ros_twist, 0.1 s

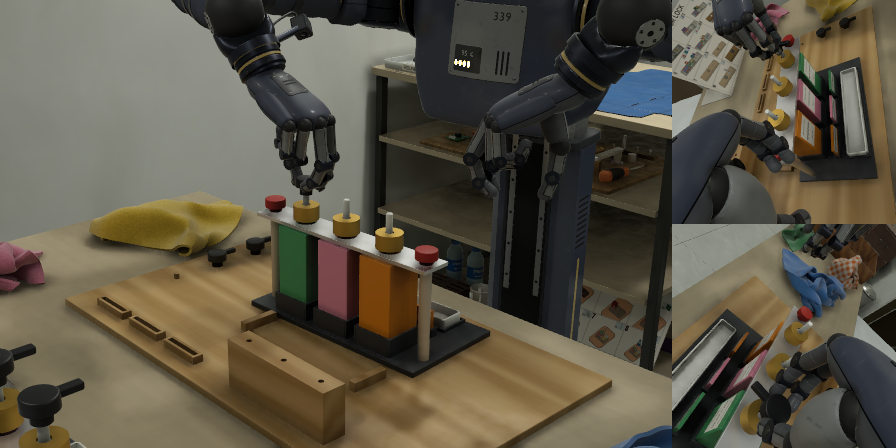R 544 -8 995, 1 0 -100, 7 100 0, 17, tips 20 29 124, 23 63 125, 4 58 124, -11 43 56, -22 42 51. L 500 260 1027, 0 0 -100, -34 94 0, 42, tips 15 -18 124, 24 -75 125, 6 -75 125, -10 -40 66, -21 -39 60. Base. Camera 1445 732 1371, -74 -57 -35, -61 79 0

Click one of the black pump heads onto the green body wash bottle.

right_twist: {linear: {x: 0.001, y: 0.002, z: 0.007}, angular: {x: 0.00, y: 0.00, z: 0.33}}
right_gripper: {position: 0.002}
right_thumb: {thumb_x: 0.000, thumb_y: 0.000, thumb_z: 0.000}
right_index: {index_x: 0.004, index_y: -0.012, index_z: 0.000}
right_middle: {middle_x: 0.000, middle_y: 0.000, middle_z: 0.000}
right_ring: {ring_x: 0.000, ring_y: 0.000, ring_z: 0.000}
right_little: {little_x: 0.000, little_y: 0.000, little_z: 0.000}
left_twist: {linear: {x: 0.000, y: 0.000, z: 0.000}, angular: {x: 0.00, y: 0.00, z: 0.00}}
left_gripper: {position: 0.042}
left_thumb: {thumb_x: 0.000, thumb_y: 0.000, thumb_z: 0.000}
left_index: {index_x: 0.000, index_y: 0.000, index_z: 0.000}
left_middle: {middle_x: 0.000, middle_y: 0.000, middle_z: 0.000}
left_ring: {ring_x: 0.000, ring_y: 0.000, ring_z: 0.000}
left_little: {little_x: 0.000, little_y: 0.000, little_z: 0.000}
cmd_vel: {linear: {x: 0.000, y: 0.000}, angular: {z: 0.00}}
